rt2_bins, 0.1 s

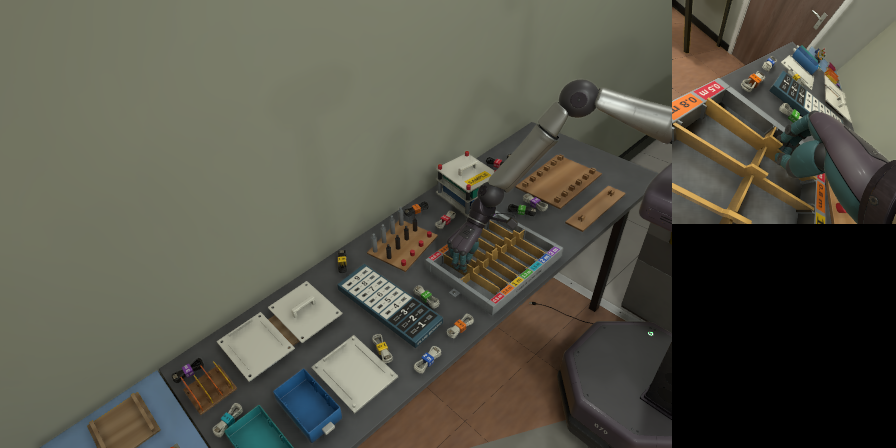R 463 471 48, -1 11 -99, -4 99 12, 0, tips 15 41 123, 26 53 125, 6 52 125, -11 43 56, -22 41 51. Base. Camera -276 1386 1298, 63 -41 -66, -63 -77 -12

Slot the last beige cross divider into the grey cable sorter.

0 128 128 126 128 128 128 255 128 128 128 128 128 128 128 128 128 128 128 128 128 128 128 128 128 128
